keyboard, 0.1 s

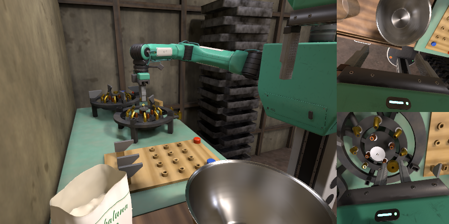R -123 230 891, 0 100 0, 37 0 -93, 26. L 227 42 282, 0 100 0, -40 0 92, 110. Base. Camera 420, 0 32 95, 100 0 0

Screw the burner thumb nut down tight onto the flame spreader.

R> a1 f5 w13 q3 x26
